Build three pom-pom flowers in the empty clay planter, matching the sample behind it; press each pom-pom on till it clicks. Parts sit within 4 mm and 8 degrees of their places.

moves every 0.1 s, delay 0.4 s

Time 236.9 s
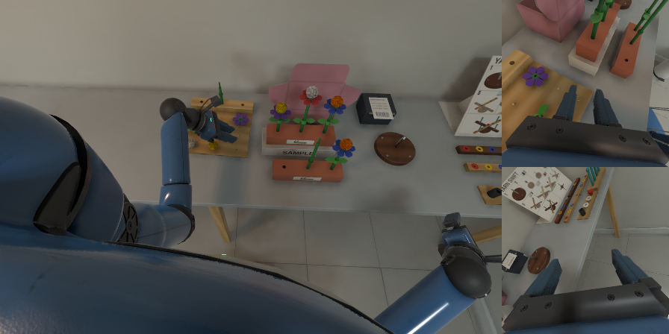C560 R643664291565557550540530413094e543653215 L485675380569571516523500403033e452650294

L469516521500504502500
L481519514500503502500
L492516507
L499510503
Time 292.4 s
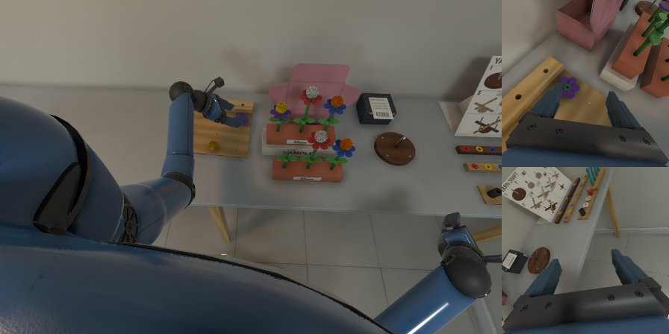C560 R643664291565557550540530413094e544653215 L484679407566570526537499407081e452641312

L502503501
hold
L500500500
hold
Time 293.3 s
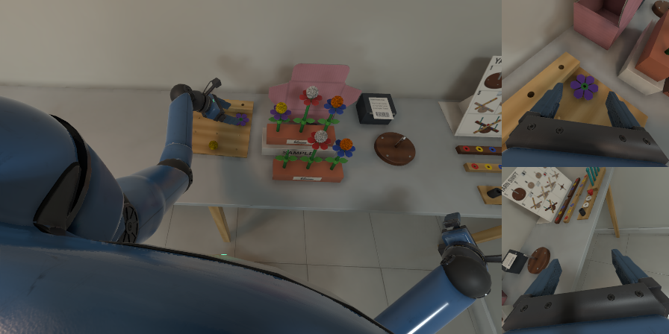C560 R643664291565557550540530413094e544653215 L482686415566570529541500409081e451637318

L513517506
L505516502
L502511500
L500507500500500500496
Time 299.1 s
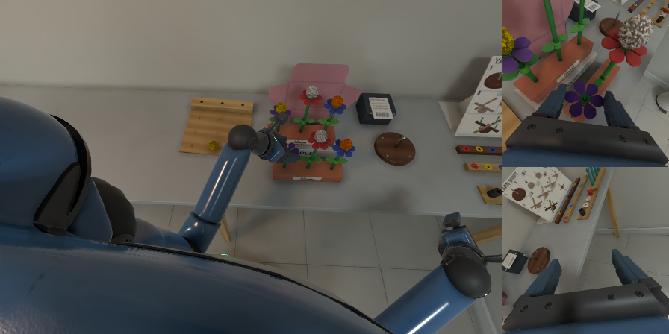C560 R643664291565557550540530413094e544653215 L532666359563569534547500412069e460654273

hold
hold
hold
hold
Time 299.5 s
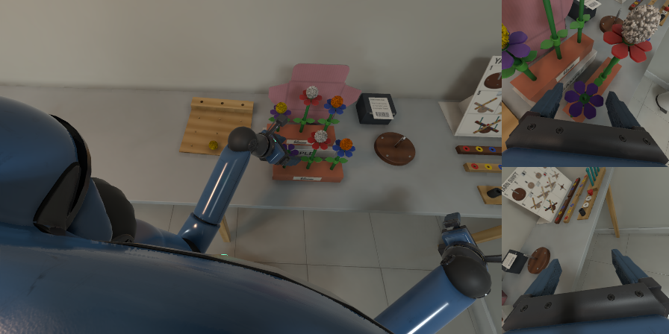C560 R643664291565557550540530413094e544653216 L532667359563570534547500412083e459654273

L490494495
L478489489
L466487485500499500500
L457487485500497500496
L451495495499494501500
L449504507499490501500
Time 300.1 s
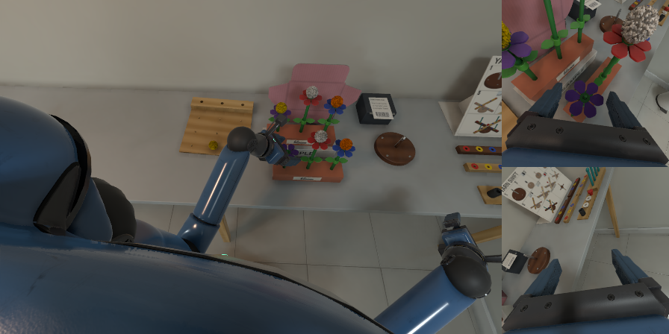C560 R643664291565558550540530413094e543653215 L530666358563570534547500412083e459654272

L449511515499488501500
L450514519499487501496
L449515520499486501500
L449515519499486502496
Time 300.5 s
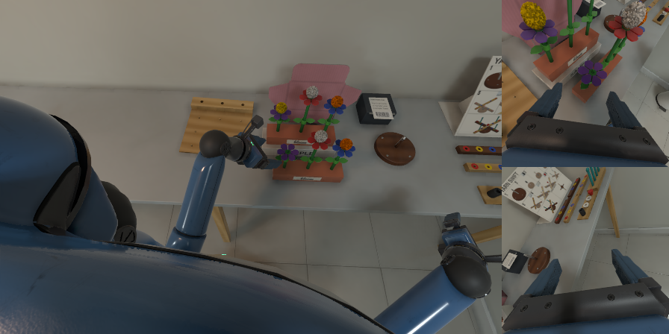C560 R643664291565557550540530413094e544653216 L513662353562570537551500414083e455654263

L449514518499487502500
L449515519499487501496
L450517520499486501500
L453519520499487502496
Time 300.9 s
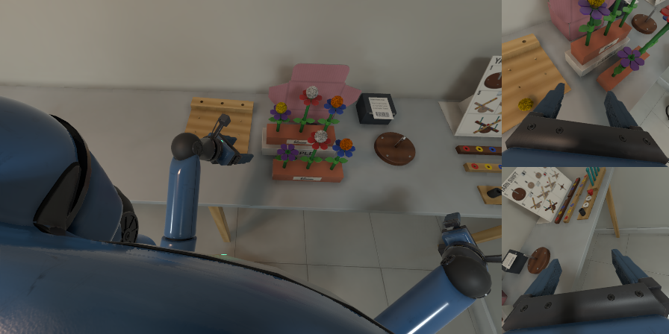C560 R643664291565557550540530413094e544653215 L493666359554571545564499423075e455654258

L465522517500490502500
L478522513500493501496
L489517508
L497510505500498501496
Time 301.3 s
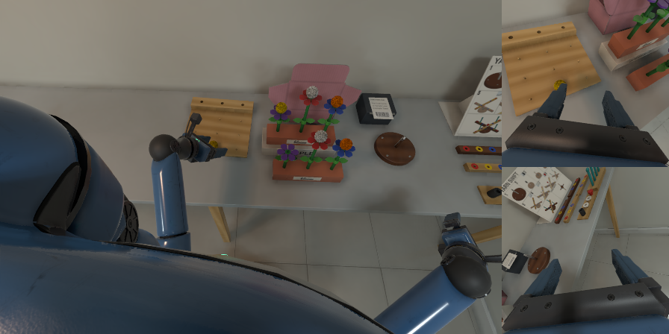C560 R643664291565557550540530413094e544653216 L468674368542572555580499440067e456654261

L500506502
L501503501500500500500
hold
L500500500
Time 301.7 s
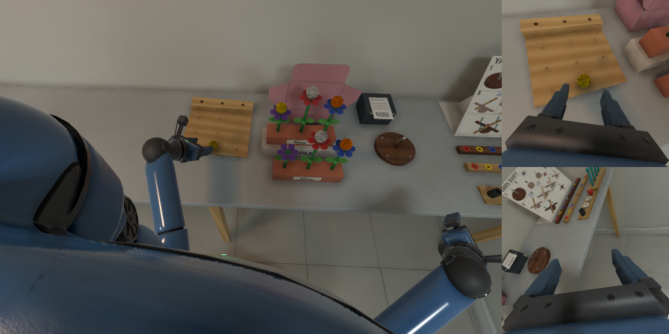C560 R643664291565557550540530413094e544653215 L458682373536573558586500448059e456654263

hold
L500500500500500500497
L501500501
L504502507
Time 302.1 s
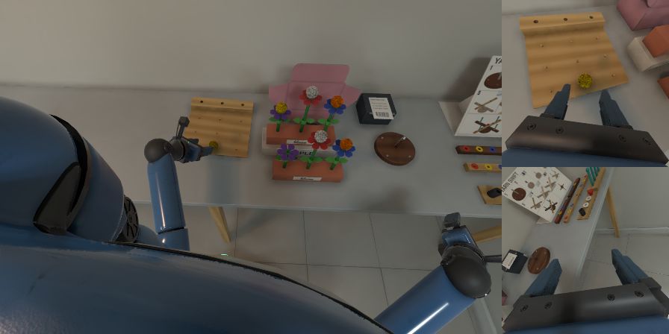C560 R643664291565557550540530413094e544653215 L457684375535573559586500449055e456654264

L508505514
L512508521
L514509524
L511513519
L507517511
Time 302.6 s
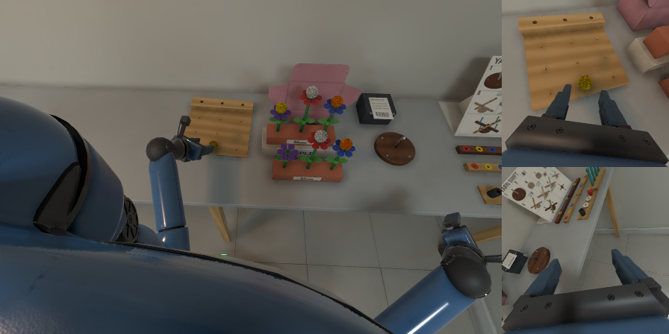C560 R643664291565557550540530413094e544653216 L459685377535573558586500449052e456654265

L503517505
L501515501
L500511500
L500507499500500500460
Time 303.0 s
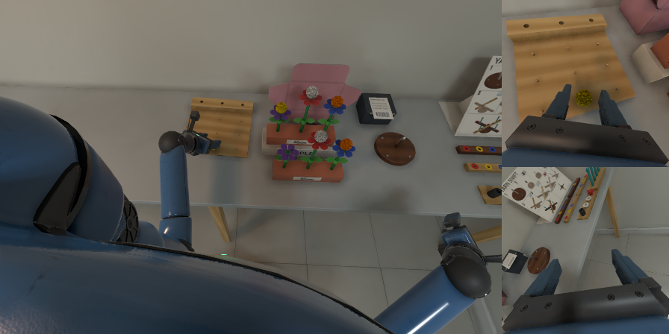C560 R643664291565558550540530413094e544653215 L463689385535573558586500449052e455654272

L500504500500500500460
L500502500500500500460
hold
hold
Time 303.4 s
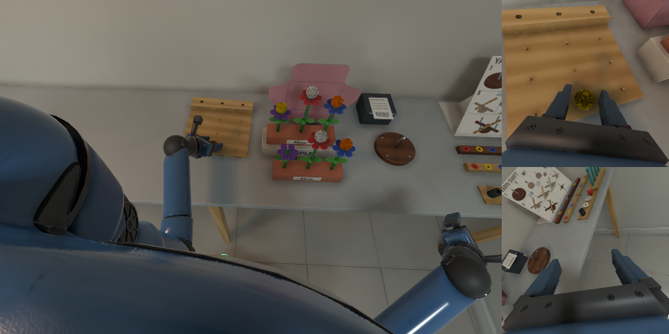C560 R643664291565557550540530413094e544653216 L464696386535573559586500449052e455654273

L499500499500500500461
hold
L500500500
hold
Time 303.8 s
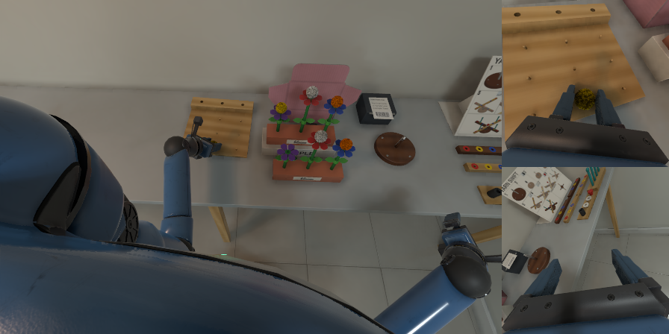C560 R643664291565557550540530413094e544653215 L464697386535573559586500449035e455654273

hold
hold
hold
L500489500
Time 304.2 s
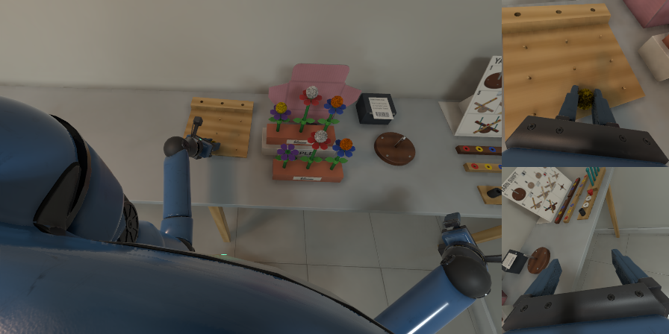C560 R643664291565557550540530413094e544653215 L464697386535573559586500449028e454654273

L500478500
L504470497500501500500
L510465493500502500500
L520466485500505500500
L531471476500508500500
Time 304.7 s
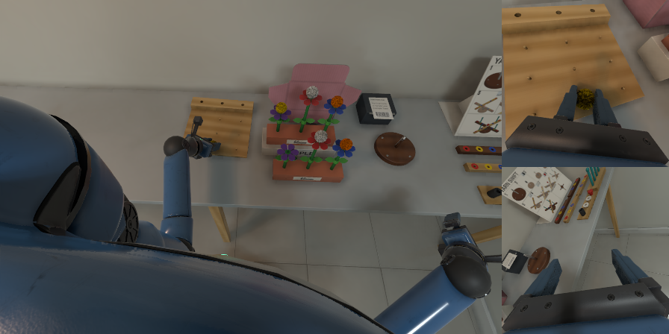C560 R643664291565557550540530413094e544653215 L464695386535573559586500449032e455654273

L538475471500510500500
L541477469500511500500
L542478469500512499500
L542479469500512499500
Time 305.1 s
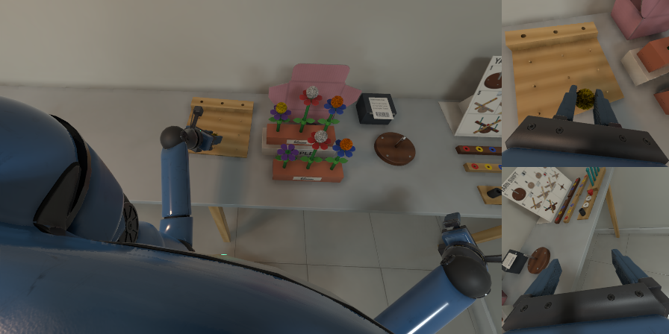C560 R643664291565557550540530413094e544653215 L469681383537573557584500446033e455654271

L542479469499511499500
L542478468499511499500
L543479469500512500500
L544481472500511500500
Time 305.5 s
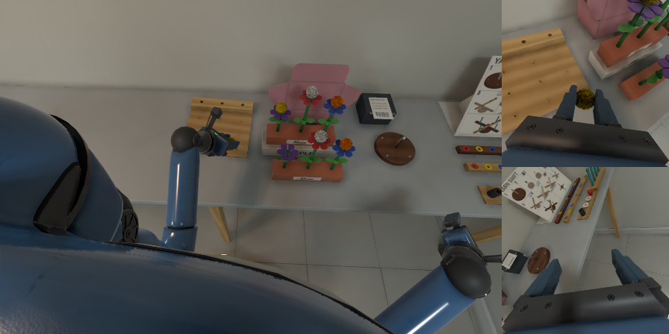C560 R643664291565557550539530413094e544653216 L486671369545573551574501433033e455654264

L540486482500509499500
L534492493500506499500
L524497500
L513499503500502500500
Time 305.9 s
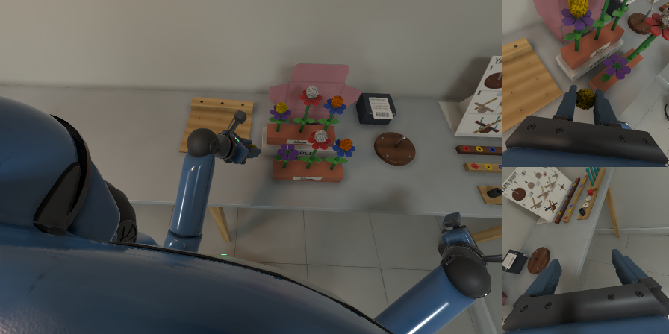C560 R643664291565557550539530413094e544653215 L505661356553574543562501422033e454654262

L506500503
L503500502
hold
hold
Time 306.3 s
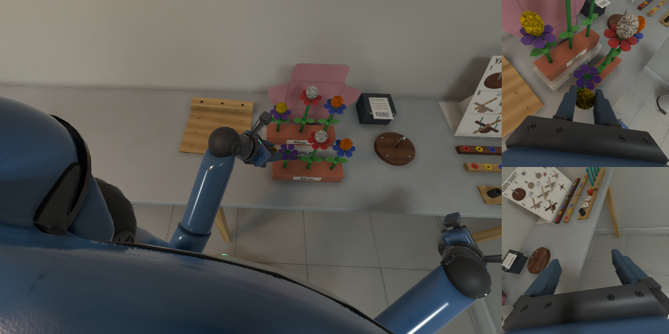C560 R643664291565557550539530413094e543653215 L519657351557573538555500417033e456654267

L508501505
L516501510
L522501514
L524502515
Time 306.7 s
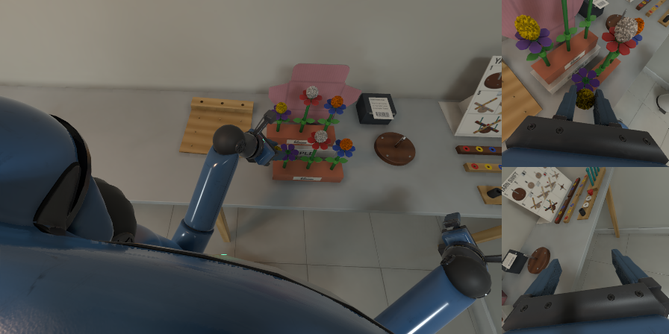C560 R643664291565557550540530413094e544653215 L521657352557573537554500416033e457654268

L517505511
L507508505
L502508501
L500507499
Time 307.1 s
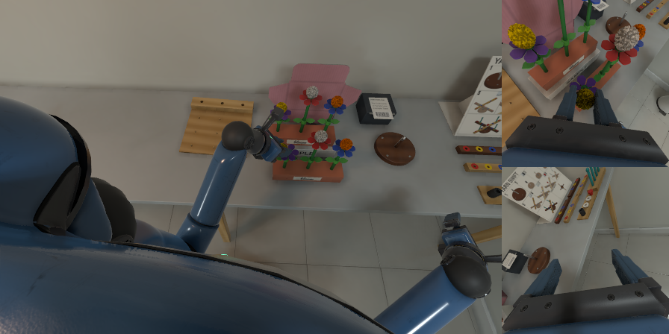C560 R643664291565557550540530413094e544653216 L527658356557573537554500416033e460654273

hold
L500501500
hold
hold
